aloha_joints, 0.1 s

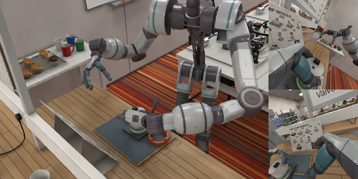R joints -8 30 45 135 71 -69 42, 452 -424 206, 34 68 -65, 89 -45 0, 103, tips 21 -4 153, 30 120 154, 6 119 154. L joints 79 26 -77 87 124 -62 -10, 549 -145 128, -77 -27 -57, -33 95 -1, 78, tips 22 -6 154, 30 -105 155, 6 -105 154. Torso joints 512. Camera 1674 485 1175, -72 -40 -57, -45 89 -7
[1.371, 0.449, -1.337, 1.519, 2.162, -1.084, -0.182, 0.65, 0.022, -0.006, 0.154, 0.030, -0.105, 0.155, 0.006, -0.105, 0.154, -0.134, 0.518, 0.785, 2.360, 1.237, -1.202, 0.726, 0.87, 0.021, -0.004, 0.153, 0.030, 0.120, 0.154, 0.006, 0.119, 0.154, 0.512]

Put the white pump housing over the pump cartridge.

[1.365, 0.447, -1.337, 1.512, 2.159, -1.084, -0.190, 0.53, 0.022, -0.027, 0.154, 0.030, -0.095, 0.155, 0.006, -0.093, 0.152, -0.135, 0.518, 0.785, 2.360, 1.237, -1.202, 0.726, 0.87, 0.022, -0.004, 0.153, 0.030, 0.120, 0.154, 0.006, 0.120, 0.154, 0.512]
